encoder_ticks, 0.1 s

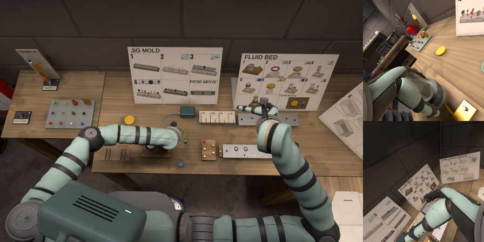R joints -7 96 49 123 -128 106 -85, 383 -395 478, 62 50 -60, 32 -86 -39, 81, tips 13 -10 103, 18 89 104, 3 90 105. L joints 80 0 -89 70 125 -140 -137, 381 -39 73, 1 0 -100, -15 -99 0, 68, tips 12 2 105, 21 -79 106, 4 -79 106. Torso joints 356. Base. Camera 43 -186 1187, 38 1 -93, 1 -100 0
1966,3137,2601,3447,597,3260,1082,81,13,-10,103,18,89,104,3,90,105,2955,2048,1030,2845,3475,453,492,68,12,2,105,21,-79,106,4,-79,106,356,0,0,2048

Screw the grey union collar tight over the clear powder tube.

1967,3139,2601,3448,598,3260,1084,81,13,-10,103,18,89,104,3,90,105,2988,2022,1010,2706,3633,500,626,73,12,4,105,21,-82,105,5,-83,105,356,0,0,2048
